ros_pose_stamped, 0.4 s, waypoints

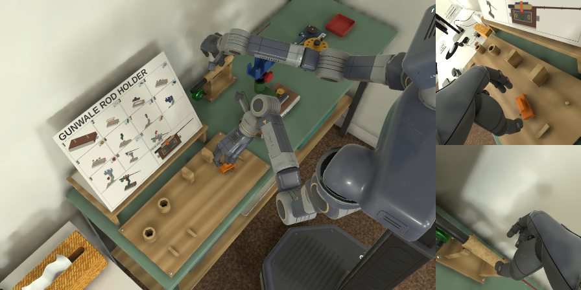R 737 -148 155, 10 -27 -96, 99 0 10, 32, tips 15 14 124, 15 79 126, 7 43 74, -10 40 66, -22 39 59. L 462 101 77, 0 0 -100, -33 -94 0, 58, tips 15 -10 124, 24 -83 126, 6 -83 125, -10 -40 66, -21 -39 59. Base. Camera 22 683 1252, 35 -42 -83, -77 -64 0
right_pose: {position: {x: 0.7372, y: -0.1481, z: 0.1546}, orientation: {x: 0.705, y: 0.695, z: -0.059, w: 0.131}}
right_gripper: {position: 0.0323}
right_thumb: {thumb_x: 0.0146, thumb_y: 0.0139, thumb_z: 0.1240}
right_index: {index_x: 0.0148, index_y: 0.0793, index_z: 0.1256}
right_middle: {middle_x: 0.0066, middle_y: 0.0432, middle_z: 0.0738}
right_ring: {ring_x: -0.0097, ring_y: 0.0401, ring_z: 0.0660}
right_little: {little_x: -0.0215, little_y: 0.0392, little_z: 0.0593}
left_pose: {position: {x: 0.4625, y: 0.1012, z: 0.0768}, orientation: {x: 0.986, y: -0.167, z: -0.001, w: 0.002}}
left_gripper: {position: 0.0583}
left_thumb: {thumb_x: 0.0150, thumb_y: -0.0099, thumb_z: 0.1243}
left_index: {index_x: 0.0236, index_y: -0.0831, index_z: 0.1257}
left_middle: {middle_x: 0.0058, middle_y: -0.0833, middle_z: 0.1252}
left_ring: {ring_x: -0.0096, ring_y: -0.0403, ring_z: 0.0657}
left_little: {little_x: -0.0213, little_y: -0.0386, little_z: 0.0595}
base: {forward: 0.0000, left: 0.0000, turn_left: 0.000}

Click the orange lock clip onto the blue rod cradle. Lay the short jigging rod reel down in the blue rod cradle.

right_pose: {position: {x: 0.7354, y: -0.1311, z: 0.1451}, orientation: {x: 0.699, y: 0.699, z: -0.107, w: 0.104}}
right_gripper: {position: 0.0324}
right_thumb: {thumb_x: 0.0137, thumb_y: 0.0136, thumb_z: 0.1240}
right_index: {index_x: 0.0148, index_y: 0.0801, index_z: 0.1252}
right_middle: {middle_x: 0.0066, middle_y: 0.0432, middle_z: 0.0739}
right_ring: {ring_x: -0.0097, ring_y: 0.0401, ring_z: 0.0661}
right_little: {little_x: -0.0214, little_y: 0.0393, little_z: 0.0594}
left_pose: {position: {x: 0.4627, y: 0.1015, z: 0.0772}, orientation: {x: 0.986, y: -0.167, z: -0.001, w: 0.002}}
left_gripper: {position: 0.0584}
left_thumb: {thumb_x: 0.0149, thumb_y: -0.0100, thumb_z: 0.1243}
left_index: {index_x: 0.0232, index_y: -0.0836, index_z: 0.1257}
left_middle: {middle_x: 0.0058, middle_y: -0.0832, middle_z: 0.1253}
left_ring: {ring_x: -0.0097, ring_y: -0.0403, ring_z: 0.0658}
left_little: {little_x: -0.0209, little_y: -0.0388, little_z: 0.0589}
